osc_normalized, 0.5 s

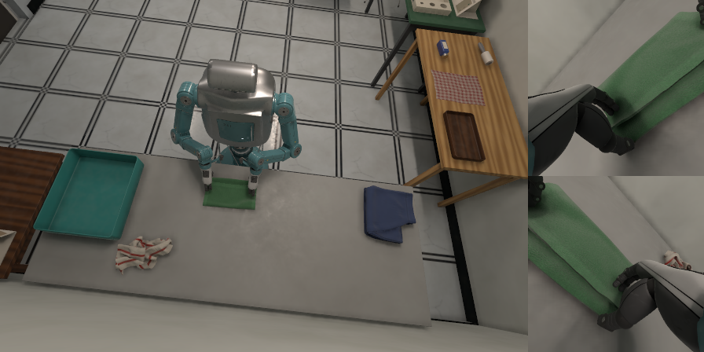R 386 -123 829, -14 0 -99, 99 3 -14, 60, tips 15 10 124, 21 84 125, 4 86 125. L 387 121 828, -14 0 -99, -99 -3 14, 60, tips 15 -10 125, 21 -84 125, 4 -86 125. Base. Camera 890 155 2195, -39 2 -92, -9 99 6

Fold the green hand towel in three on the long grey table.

[0.043, -0.004, -0.006, 0.001, 0.027, 0.003, 0.06, 0.001, 0.045, 0.000, 0.000, -0.050, 0.000, 0.000, -0.043, 0.005, 0.040, 0.000, -0.003, 0.001, 0.016, -0.001, 0.03, 0.000, 0.002, 0.000, 0.000, 0.016, 0.000, 0.000, 0.026, 0.003, 0.000, 0.000, 0.000]
